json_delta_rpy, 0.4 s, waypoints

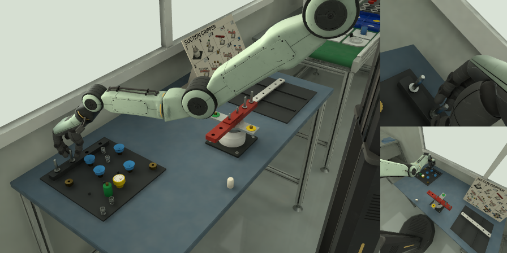R 835 -24 67, -1 0 -100, 100 -9 -1, 19, tips 20 37 148, 31 75 150, 8 75 150, -13 48 80. Base. Camera 202 921 916, 18 -80 -57, -98 -21 -1

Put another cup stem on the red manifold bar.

{"arm": {"position": {"x": 0.1, "y": 0.0, "z": -6.0}, "rotation": {"roll": 0.0, "pitch": -0.2, "yaw": 0.0}, "grip": 0.05, "thumb": {"thumb_x": 0.1, "thumb_y": 6.1, "thumb_z": 0.0}, "index": {"index_x": 0.0, "index_y": -7.0, "index_z": 0.0}, "middle": {"middle_x": 0.0, "middle_y": -8.6, "middle_z": 0.1}, "ring": {"ring_x": 0.0, "ring_y": 0.2, "ring_z": -0.7}}}
